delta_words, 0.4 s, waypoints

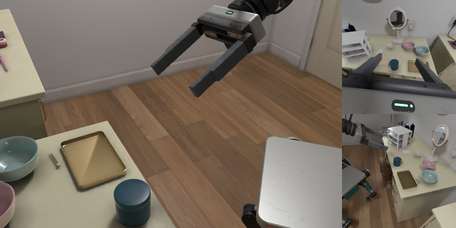R 14 292 552, -71 48 -51, -52 13 84, 122. Camera 543, 1 56 83, 100 -1 0

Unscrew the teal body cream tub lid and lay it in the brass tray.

R left 45 down 20 near 60 tipaway 7 ccw 9 tipright 15 close 11
